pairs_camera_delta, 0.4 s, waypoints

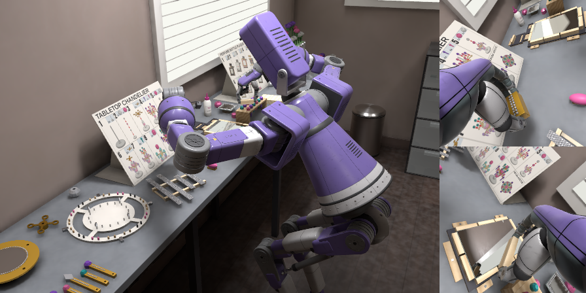R 123 -211 1924, 2 90 44, -99 9 -13, 37, tips 15 11 124, 15 82 126, 6 44 64, -10 42 58. L -147 -38 1597, 3 89 45, 15 44 -89, 40, tips 15 -17 125, 23 -72 125, 6 -72 126, -10 -42 56. Base. Camera 827, -3 -89 -45

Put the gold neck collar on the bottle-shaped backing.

R: position x=-46 y=+13 z=+19 rotation rx=-1.6 ry=+22.7 rz=+13.7 grip=-15 thumb thumb_x=+1 thumb_y=+8 thumb_z=+0 index index_x=+0 index_y=-8 index_z=-1 middle middle_x=+0 middle_y=+0 middle_z=+0 ring ring_x=+0 ring_y=-1 ring_z=+1 | L: position x=+0 y=+0 z=+0 grip=-15 thumb thumb_x=+1 thumb_y=-9 thumb_z=-1 index index_x=+0 index_y=+5 index_z=-1 middle middle_x=+0 middle_y=+4 middle_z=-1 ring ring_x=+0 ring_y=+0 ring_z=+0 | base forward=+0 left=+0 turn_left=+0.0
